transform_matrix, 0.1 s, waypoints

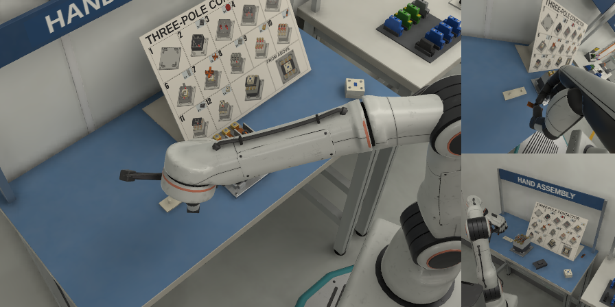R 520 140 110, 1 2 -100, 31 -95 -2, 0, tips 24 51 155, 26 78 157, 10 64 89, -15 61 79, -32 60 72. Base. Camera 148 713 1115, 28 -55 -79, -89 -45 0
matrix: 0.949 0.315 0.014 0.520 0.314 -0.949 0.024 0.140 0.021 -0.019 -1.000 0.110; gripper: 0.000; thumb: 0.024 0.051 0.155; index: 0.026 0.078 0.157; middle: 0.010 0.064 0.089; ring: -0.015 0.061 0.079; little: -0.032 0.060 0.072
base: 0.000 0.000 0.000

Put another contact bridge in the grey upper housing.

matrix: 0.977 -0.210 0.041 0.521 -0.212 -0.977 0.028 0.034 0.034 -0.036 -0.999 0.131; thumb: 0.025 0.060 0.151; index: 0.027 0.070 0.153; middle: 0.010 0.063 0.089; ring: -0.015 0.062 0.079; little: -0.031 0.060 0.072
